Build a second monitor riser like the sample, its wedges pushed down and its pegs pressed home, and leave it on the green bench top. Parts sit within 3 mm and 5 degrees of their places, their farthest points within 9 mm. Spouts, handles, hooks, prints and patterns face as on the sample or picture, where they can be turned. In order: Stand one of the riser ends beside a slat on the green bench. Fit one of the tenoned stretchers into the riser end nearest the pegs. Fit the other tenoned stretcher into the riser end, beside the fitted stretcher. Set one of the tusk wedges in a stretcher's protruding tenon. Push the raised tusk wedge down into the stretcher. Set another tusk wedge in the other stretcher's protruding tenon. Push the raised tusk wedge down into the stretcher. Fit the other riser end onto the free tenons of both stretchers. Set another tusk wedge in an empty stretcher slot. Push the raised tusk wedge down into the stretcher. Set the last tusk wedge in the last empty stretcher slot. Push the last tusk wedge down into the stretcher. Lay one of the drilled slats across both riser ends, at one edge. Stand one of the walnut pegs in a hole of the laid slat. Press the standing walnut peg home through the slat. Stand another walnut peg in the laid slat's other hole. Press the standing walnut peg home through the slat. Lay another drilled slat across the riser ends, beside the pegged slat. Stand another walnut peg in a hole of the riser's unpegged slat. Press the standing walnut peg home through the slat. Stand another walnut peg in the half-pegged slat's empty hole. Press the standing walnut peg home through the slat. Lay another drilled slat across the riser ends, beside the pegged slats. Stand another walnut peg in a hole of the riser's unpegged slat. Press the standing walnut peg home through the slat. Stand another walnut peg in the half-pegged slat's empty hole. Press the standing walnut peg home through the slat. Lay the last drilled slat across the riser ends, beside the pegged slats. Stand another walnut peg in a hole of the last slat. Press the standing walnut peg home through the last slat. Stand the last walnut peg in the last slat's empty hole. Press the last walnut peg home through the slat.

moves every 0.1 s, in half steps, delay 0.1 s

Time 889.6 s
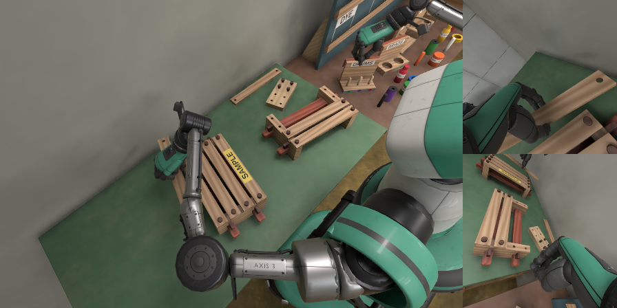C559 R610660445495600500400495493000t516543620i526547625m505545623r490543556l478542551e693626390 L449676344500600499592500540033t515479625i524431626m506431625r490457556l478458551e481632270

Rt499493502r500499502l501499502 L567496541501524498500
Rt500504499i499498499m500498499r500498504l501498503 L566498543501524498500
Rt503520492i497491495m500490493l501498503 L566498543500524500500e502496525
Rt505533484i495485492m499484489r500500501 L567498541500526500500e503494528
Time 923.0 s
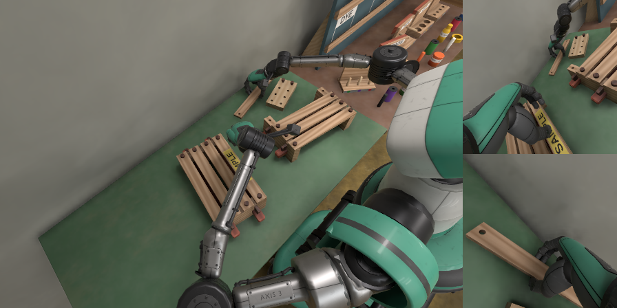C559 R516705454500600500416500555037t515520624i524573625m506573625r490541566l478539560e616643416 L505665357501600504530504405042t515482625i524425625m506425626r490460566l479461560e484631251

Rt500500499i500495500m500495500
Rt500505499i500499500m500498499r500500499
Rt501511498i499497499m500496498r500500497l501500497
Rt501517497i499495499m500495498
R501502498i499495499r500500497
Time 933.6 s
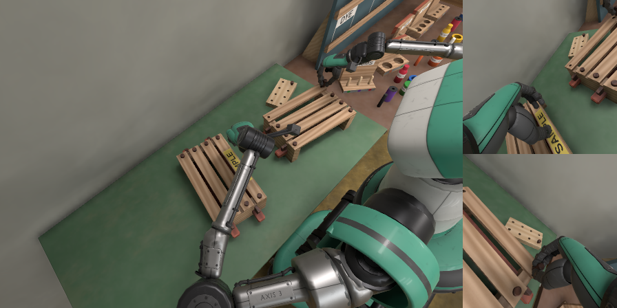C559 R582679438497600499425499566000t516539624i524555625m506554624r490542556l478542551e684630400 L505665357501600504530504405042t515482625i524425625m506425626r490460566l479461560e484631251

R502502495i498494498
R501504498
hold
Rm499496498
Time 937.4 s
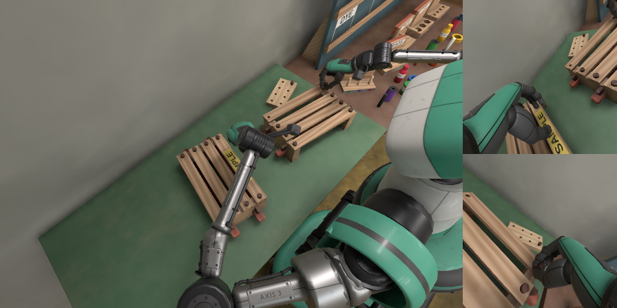C559 R583681436486599503425487565000t515540624i523554625m505553624r490543556l478542551e689630394 L505665357501600504530504405042t515482625i524425625m506425626r490460566l479461560e484631251

Rt502508497i499495498m501498500
hold
R500498500
R500490500i498494498m500498499
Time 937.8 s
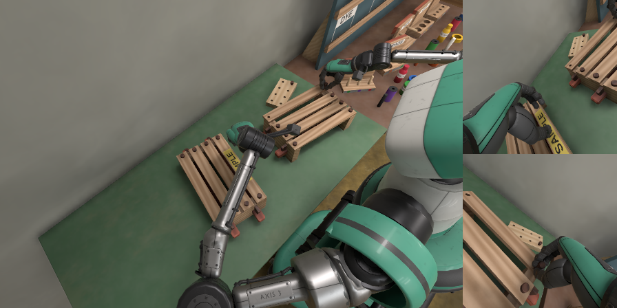C559 R583682436486599503425488565000t515541623i524554625m506552624r490543556l478542551e689630394 L505665357501600504530504405042t515482625i524425625m506425626r490460566l479461560e484631251

R498480499
R500474500
R500474500
R500484500
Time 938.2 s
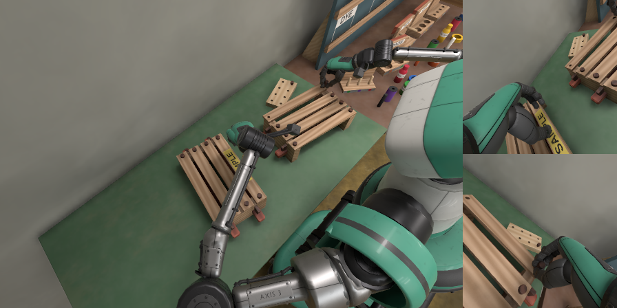C559 R583678436487599503425488565000t515541623i524555625m506551624r490543556l478542551e689630394 L505665357501600504530504405042t515482625i524425625m506425626r490460566l479461560e484631251

hold
hold
R496504509496500509500
R494510517495500515500
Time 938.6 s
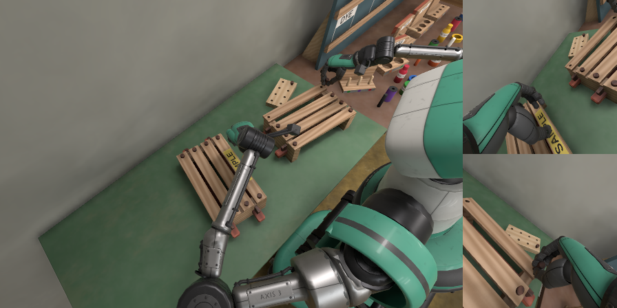C559 R583676436487599503425488565000t515541623i524555625m506551624r490543556l478542551e690630394 L505665357501600504530504405042t515482625i524425625m506425626r490460566l479461560e484631251

R498508514497500512500
hold
hold
hold
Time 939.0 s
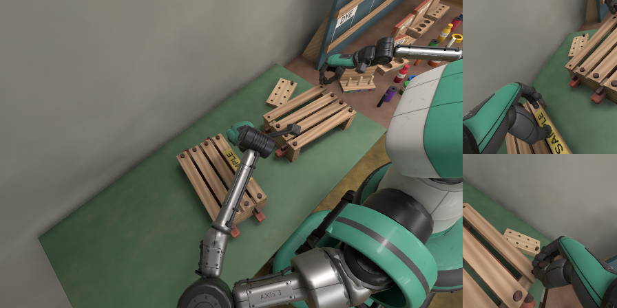C559 R582678439479598501426483566000t515541623i524555625m506551624r490543556l478542551e690630394 L505665357501600504530504405042t515482625i524425625m506425626r490460566l479461560e484631251

hold
R498506499
R498512499501498498500
R498514499
R500512500
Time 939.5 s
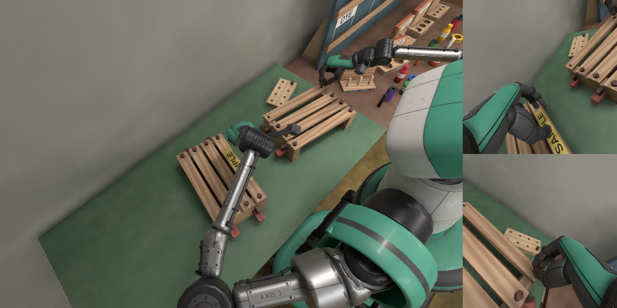C559 R581679438479598501426484565000t515541623i524555625m506551624r490543556l478542551e690630394 L505665357501600504530504405042t515482625i524425625m506425626r490460566l479461560e484631251

R500510500
R501508498
R503506493
R507502490e507506494
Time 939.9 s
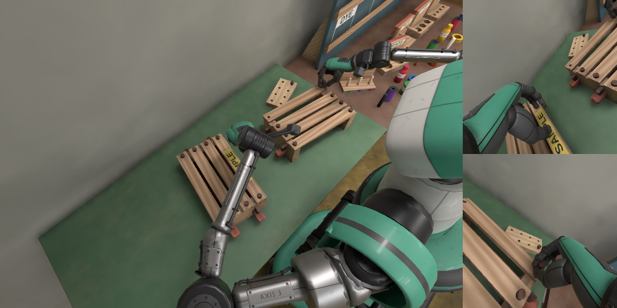C559 R581681438480598501426484565000t515541623i524555625m506551624r490543556l478542551e690630394 L505665357501600504530504405042t515482625i524425625m506425626r490460566l479461560e484631251

R509500489
R508500488t502507498m500498499
R506504492
hold
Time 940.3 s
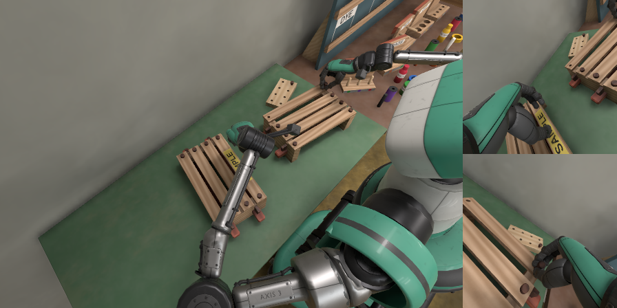C559 R583682436480598501426484565000t515542623i524555625m506551623r490543556l478542551e691630392 L505665357501600504530504405042t515482625i524425625m506425626r490460566l479461560e484631251

R500504500
R500504500
hold
hold
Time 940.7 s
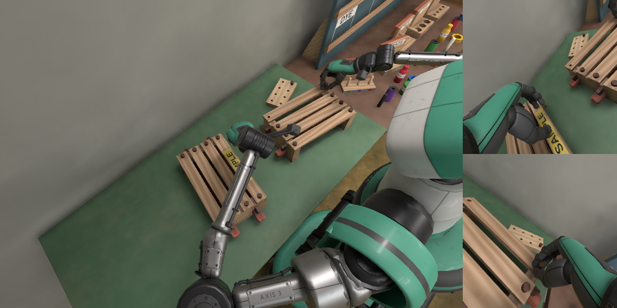C559 R583682436479598501426484565000t515542623i524555625m506551623r490543556l478542551e692630392 L505665357501600504530504405042t515482625i524425625m506425626r490460566l479461560e484631251

R500492500
R500482500499500497500
R500474500
R500474500500500500500
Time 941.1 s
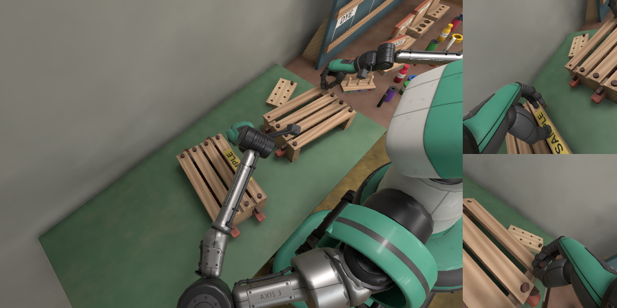C559 R583680436480598501426484565000t515542623i524555625m506551623r490543556l478542551e692630392 L505665357501600504530504405042t515482625i524425625m506425626r490460566l479461560e484631251

hold
R500494500
hold
hold
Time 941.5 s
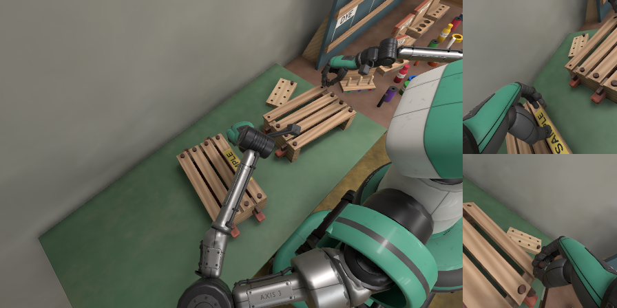C559 R583677436480598501426485565000t516542623i524555625m506550623r490543556l478542551e692630392 L505665357501600504530504405042t515482625i524425625m506425626r490460566l479461560e484631251

R492504512491500491500
R488508523484500486500t501507498i498492497m500499500
R490508517487500490500
hold
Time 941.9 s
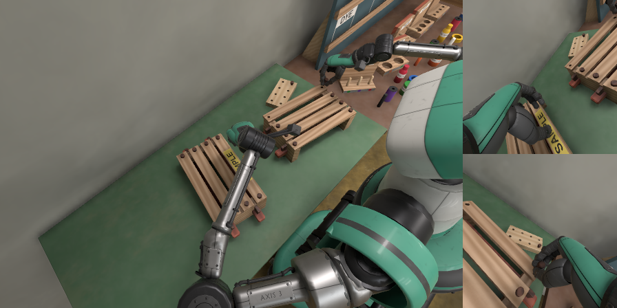C559 R582678438485599495425492566000t515542623i524555625m506550623r490543556l478542551e688630396 L505665356501600504530504405042t515482625i524425625m506425626r490460566l479461560e484631251

R500498500
hold
hold
hold
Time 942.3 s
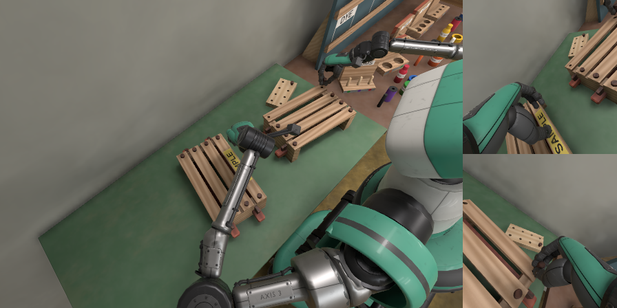C559 R582678438487599493425495566000t515542624i525554625m506550623r490543556l478542551e687630397 L505665357501600504530504405042t515482625i524425625m506425626r490460566l479461560e484631251

R500506500501500498500i497491497
R500510500502500496500
R501512498
R500512500
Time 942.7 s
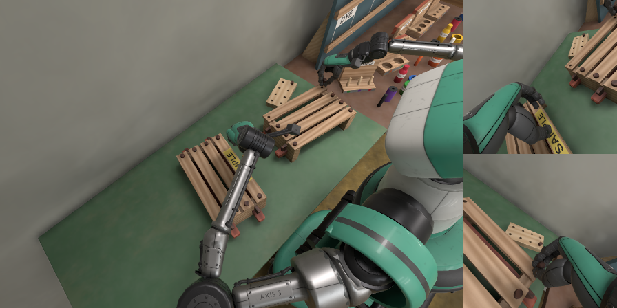C559 R581679439488599493425496566000t515541624i524554626m506550623r490543556l478542551e686630398 L505665357501600504530504405042t515482625i524425625m506425626r490460566l479461560e484631251

R502510501
R503510499
R502506495
R504502491
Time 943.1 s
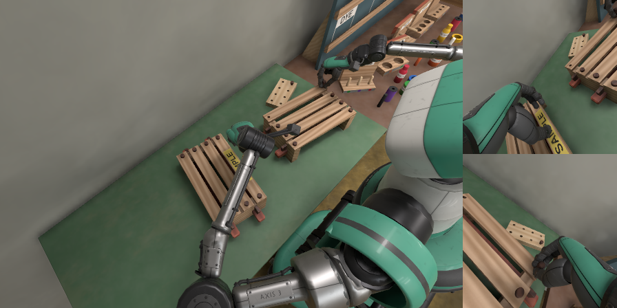C559 R582682439489599493425496566000t515541624i524554626m506550623r490543556l478542551e686631398 L505665357501600504530504405042t515482625i524425625m506425626r490460566l479461560e484631251

R507502490
R507502490
R503504493
R502508496
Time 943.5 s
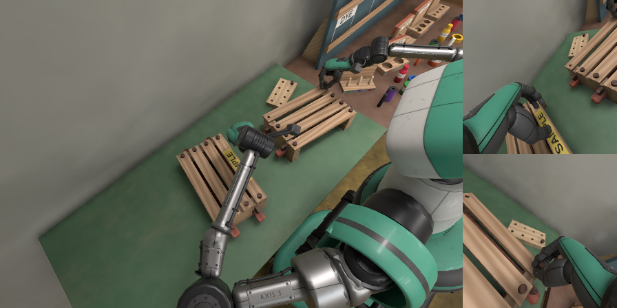C559 R583682437488599494425496566000t515542624i524554625m506550623r490543556l478542551e688630396 L505665357501600504530504405042t515482625i524425625m506425626r490460566l479461560e484631251

hold
Rt500507497m500500501
hold
hold
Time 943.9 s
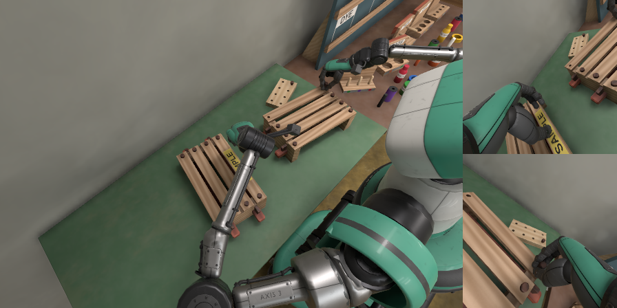C559 R583683436488599493425496566000t516542623i524552625m506549623r490543556l478542551e688630396 L505665357501600504530504405042t515482625i524425625m506425626r490460566l479461560e484631251

R503502499
R505502498t500507498
R503502497
hold
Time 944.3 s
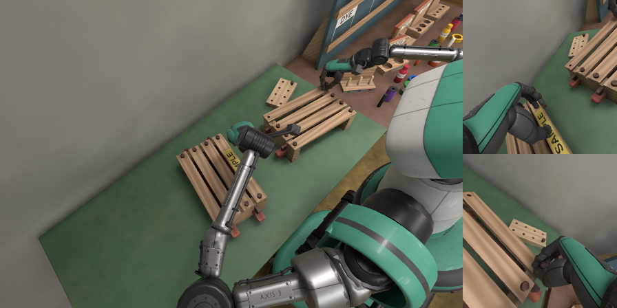C559 R584683436488599493425496566000t515543623i524552625m505549623r490543556l478542551e688630396 L505665357501600504530504405042t515482625i524425625m506425626r490460566l479461560e484631251

R501500498
hold
Rt499506498
Rt500503499i499497499
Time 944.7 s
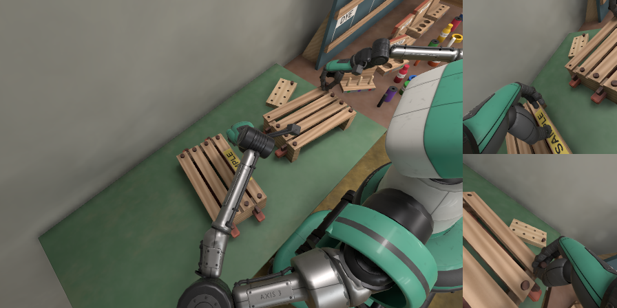C559 R584683436489599493425496566000t515543623i524552625m506549624r490543556l478542551e688630396 L505665357501600504530504405042t515482625i524425625m506425626r490460566l479461560e484631251

R499500502t501500500i500501500
R498492504502500495500t500499500m500501500
R496478505505500489500t500498500i500502500m500502500
R492468507508500486500t499497500i499501500m500503500
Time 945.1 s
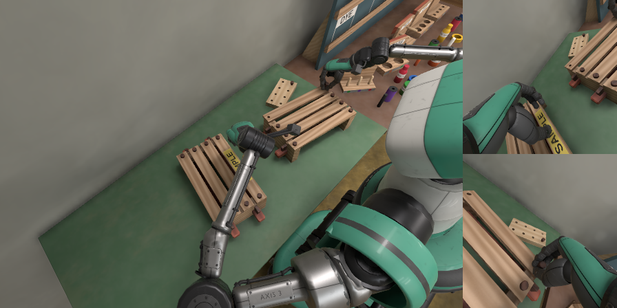C559 R584682436491599494425497566000t516542624i524555625m505550623r490543556l478542551e688630396 L505665357501600504530504405042t515482625i524425625m506425626r490460566l479461560e484631251

R490466507509498484500m500504501r500499502l500499502
R494474504508498488500t499500501i499499500m501504502r500497510l501497508
R497486501t501509497i498493497m501498499r500498508l501498507
R500496500501500498500t503523490i497485494m500491496r500499503l501499503
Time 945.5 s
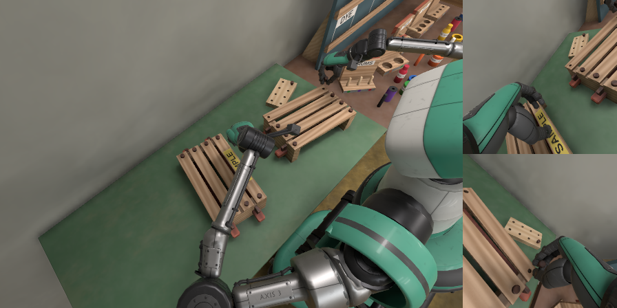C559 R582676437501600500424501565000t515540624i524558626m506552624r490540562l479539556e684630400 L505665357501600504530504405042t515482625i524425625m506425626r490460566l479461560e484631251

Rt505534480i495479490m499485491r500500497l501501498
R500504500t504532480i495480491m499486492r500500497
R500506500t504527483r500500497l501501498
R500508500t504521487i494486493r500500497l500500498
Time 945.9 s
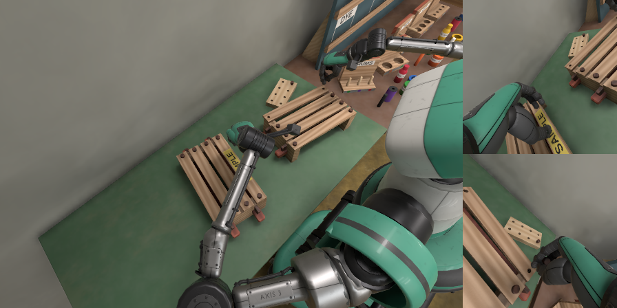C559 R582676438501600500424501565000t516556617i525549623m505542618r490540561l479540556e683630400 L505665357501600504530504405042t515482625i524425625m506425626r490460566l479461560e484631251

R501510498i495486493m500494497l500500498
R501516498t504519487r500501497l500500498
R500520500i496485492m500495498l500501498
R500522500r500501498l500501498
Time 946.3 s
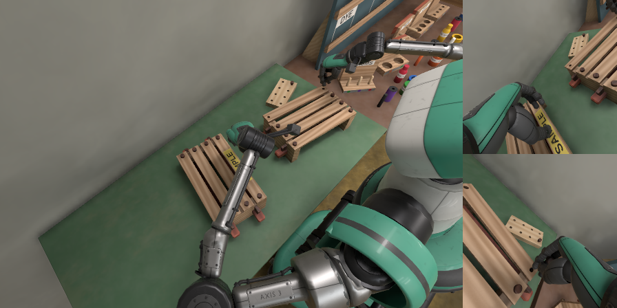C559 R583679437501600500424501565000t514557618i522550624m505541617r490541558l479540553e683630400 L505665357501600504530504405042t515482625i524425625m506425626r490460566l479461560e484631251

R500522500t505519487r500501498
R501520498i495487493l500501499
R500516500i495488494r500501499l500501499
R500510500r500501499
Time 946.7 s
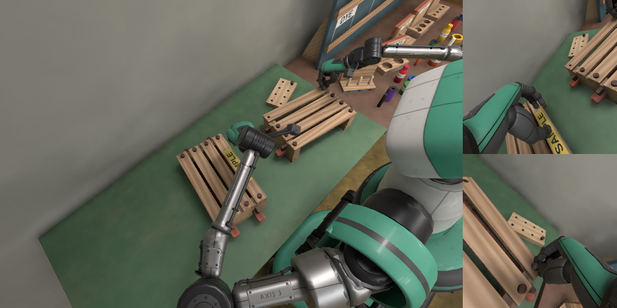C559 R582683437501600500424501565000t516557617i524547622m505541618r490542556l478541551e683631400 L505665357501600504530504405042t515482625i524425625m506425626r490460566l479461560e484631251

Rt504516490i496491496m500496498l500501499
Rt502509494i498494498m499500500r500501498l500501498
Rt500502498i500498500m500504502r499501498
Rt500494502i501501502m500508504r499501498l500501498
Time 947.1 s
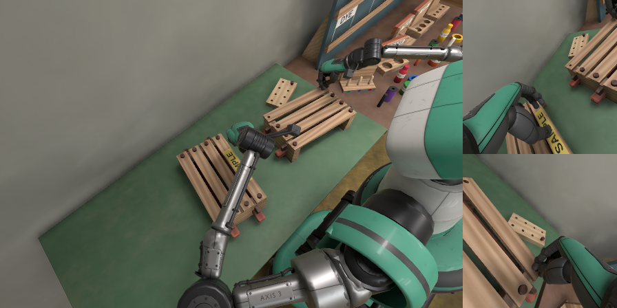C559 R582683437501600500424500565000t514557617i523546622m504541618r490543555l478543550e683631401 L505665356501600504530504405042t515482625i524425625m506425626r490460566l479461560e484631251

R503506499t501501499i499499500m501504502r499501500l501500500
R503498499t503515491i497492496m500497498r500500502l501499502
R500490500t503520487i496489494m499494497
R499482502t503519487m499494497
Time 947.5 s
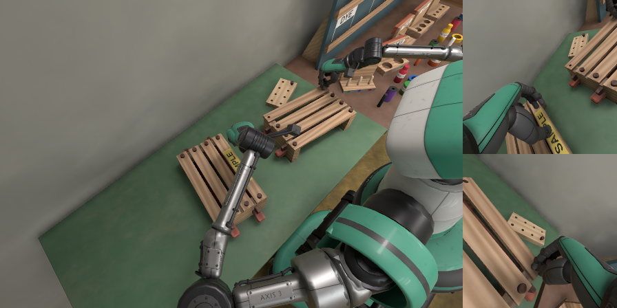C559 R583683437501600500424501565000t517557617i525546623m505542618r490543555l478542550e684631400 L505665357501600504530504405042t515482625i524425625m506425626r490460566l479461560e484631251

R500478500t502517489i495490495m499495498
R501478498t502504498i499497498m500504503r500499502l501498502
R501480498t501486505i502508501m501515507r500498506l501498506
R500482500t501476507i502513502m501519508
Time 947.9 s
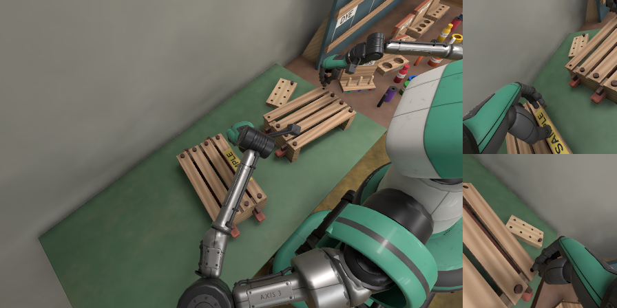C559 R583679437501600500424501565000t514557617i522548623m505541617r490542557l478541552e684630400 L505665357501600504530504405042t515482625i524425625m506425626r490460566l479461560e484631251

R500484500i502514502m501522509r500499504l500499504
Rt499475507i503515504m501525510r500500502
Ri503517505m501529511r500500502l500500502
Rt498475507i503519506m502532512r500500502
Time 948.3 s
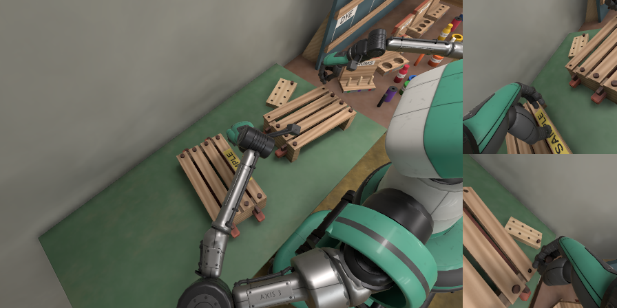C559 R583676437501600500424501565000t516557615i524551622m505544616r490541563l478539557e684630400 L505665357501600504530504405042t515482625i524425625m506425626r490460566l479461560e484631251

Ri503521506m502534513r500500502
Rt496474507i502521505m502535512r500500502l501500501
Rt499491502i498508501m503514503
Ri498495499m500492499r500499501
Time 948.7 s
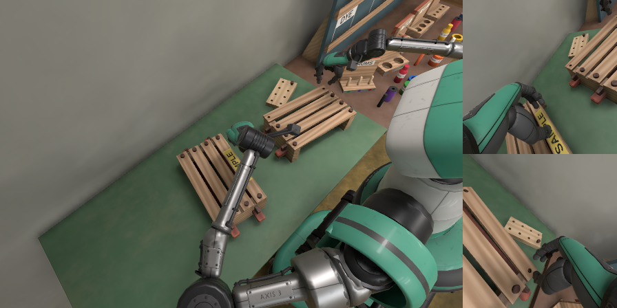C559 R583676437501600500424501565025t514534622i527571628m507577629r490541565l478540559e684630400 L505665357501600504530504405042t515482625i524425625m506425626r490460566l479461560e484631251

Rt501500501i499490498m499482497r500499501
Ri499488497m498479495
Ri499492497m499484495
Rt500500501i499495498m500489496
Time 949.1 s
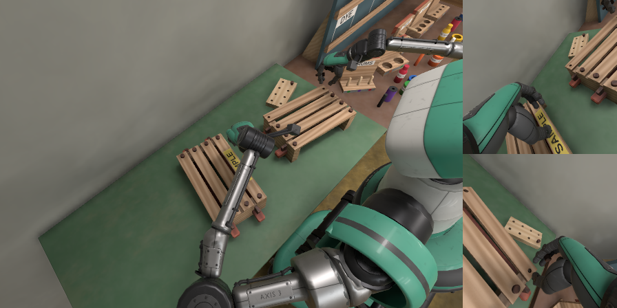C559 R583676437501600500424501565015t514532623i525561626m506564626r490540566l479540559e684630400 L505665357501600504530504405042t515482625i524425625m506425626r490460566l479461560e484631251

Rt501501501i498498498m500493497
hold
Ri499501500
Ri500503501m501499500
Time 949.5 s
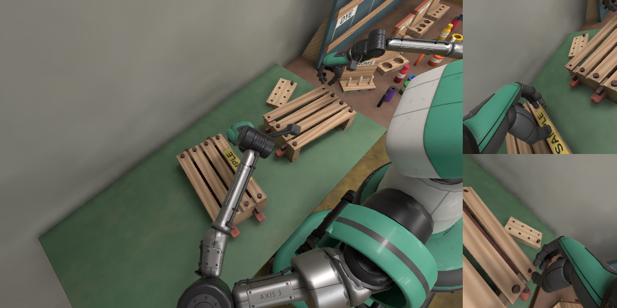C559 R583676437501600500424501565009t515533624i523556623m506557623r490540566l479540559e684630400 L505665357501600504530504405042t515482625i524425625m506425626r490460566l479461560e484631251

Ri500504501
Ri500504502m501500501
Ri500504502m501500500
Ri500504502m501500500
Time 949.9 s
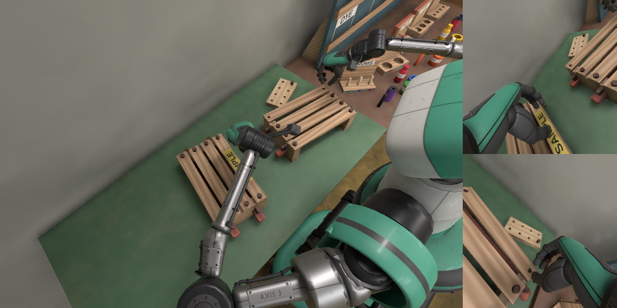C559 R583676437501600500424501565011t515533624i523559624m506559625r490540566l479540559e684630400 L505665357501600504530504405042t515482625i524425625m506425626r490460566l479461560e484631251

hold
Ri500503501
hold
hold
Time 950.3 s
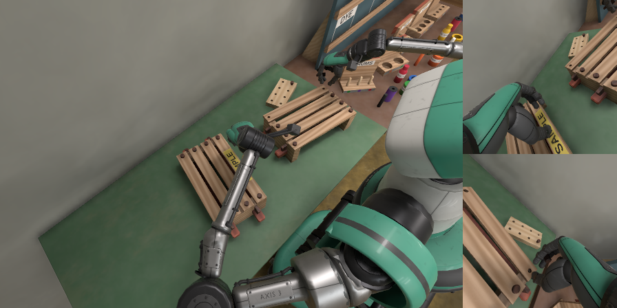C559 R583676437501600500424501565013t515533624i524561626m506561625r490540566l479540559e684630400 L505665357501600504530504405042t515482625i524425625m506425626r490460566l479461560e484631251

Ri499502500
hold
hold
R500498500t500503500i500496500m501495500
R500498500500502500500t500504500i500495500m500495500
